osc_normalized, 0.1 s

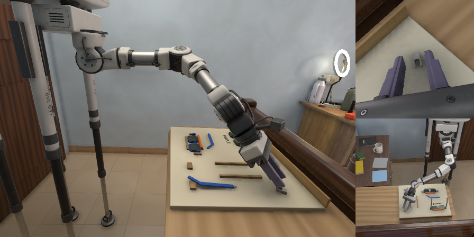R 914 -325 50, 65 -29 -70, -41 -91 -1, 30. Base. Camera 677 -740 348, -9 93 -35, 99 12 6

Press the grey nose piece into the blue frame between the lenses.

[0.016, -0.014, -0.013, 0.000, 0.005, 0.027, 0.46, 0.000, 0.000, 0.000]
